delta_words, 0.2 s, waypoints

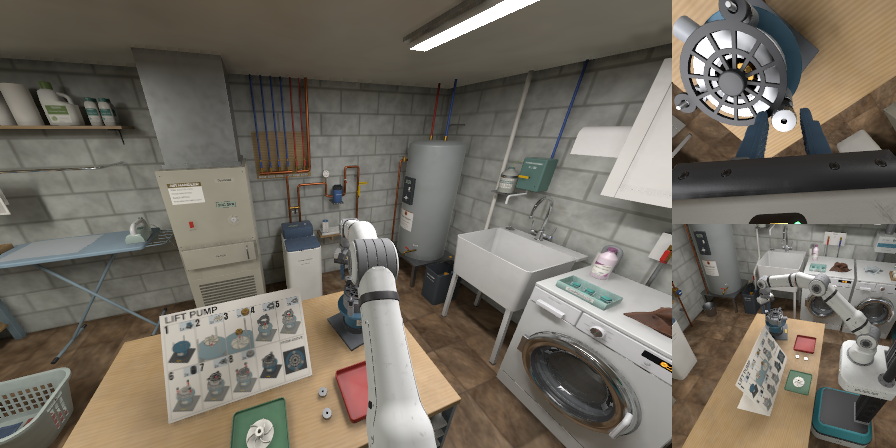R 51 565 770, 0 100 0, -96 0 27, 34. Base. Camera 780, 0 39 92, 100 0 0

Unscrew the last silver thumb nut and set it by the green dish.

R down 3 cw 28 B500500500
